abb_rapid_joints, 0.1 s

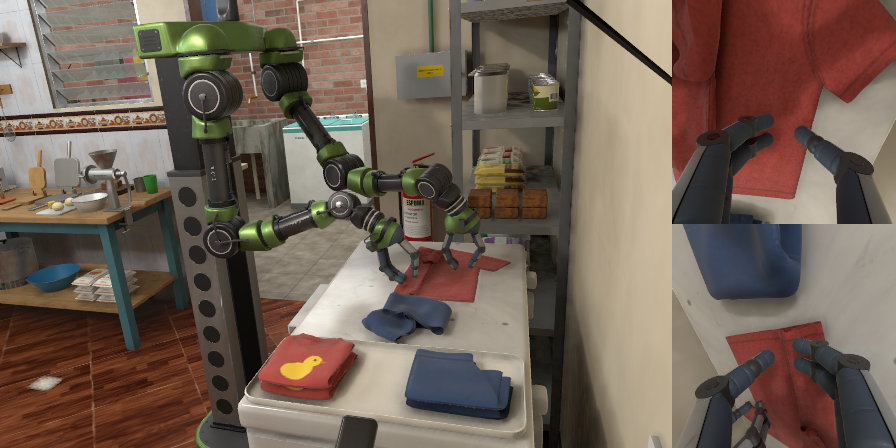R joints -8 -10 119 -23 -47 -155, 549 -207 58, 43 -6 -90, -88 19 -43, 20, tips 0 -19 146, 12 18 146, -12 17 146. L joints -30 37 61 -22 -65 -144, 675 -75 42, 0 0 -100, 100 4 0, 22, tips 0 20 146, 12 -19 147, -12 -19 147. Torso joints 637. Base. Camera 807 -1410 598, -32 90 -30, 95 31 -9
T_ROB_R: MoveAbsJ [-7.5,-9.6,118.6,-22.6,-46.6,-154.6], vmax, fine, tool0;
T_ROB_R: g_MoveTo 19.6;
T_ROB_R: Set_thumb [0.0,-19.1,145.5];
T_ROB_R: Set_index [11.5,17.7,146.5];
T_ROB_R: Set_middle [-11.5,17.5,146.4];
T_ROB_L: MoveAbsJ [-29.8,37.3,61.1,-22.3,-64.8,-144.4], vmax, fine, tool0;
T_ROB_L: g_MoveTo 22.0;
T_ROB_L: Set_thumb [0.0,20.2,145.7];
T_ROB_L: Set_index [11.5,-19.1,146.7];
T_ROB_L: Set_middle [-11.5,-18.6,146.6];
Set_torso [637.4];
Set_base [0.0,0.0,0.0];

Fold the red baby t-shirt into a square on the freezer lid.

T_ROB_R: MoveAbsJ [-7.5,-9.4,118.4,-22.6,-46.5,-154.6], vmax, fine, tool0;
T_ROB_R: g_MoveTo 19.9;
T_ROB_R: Set_thumb [0.0,-19.3,145.6];
T_ROB_R: Set_index [11.5,17.8,146.2];
T_ROB_R: Set_middle [-11.5,17.9,146.5];
T_ROB_L: MoveAbsJ [-29.7,37.5,60.7,-22.2,-64.6,-144.3], vmax, fine, tool0;
T_ROB_L: g_MoveTo 22.6;
T_ROB_L: Set_thumb [0.0,20.5,145.8];
T_ROB_L: Set_index [11.5,-19.5,146.8];
T_ROB_L: Set_middle [-11.5,-19.0,146.7];
Set_base [4.0,0.0,0.0];
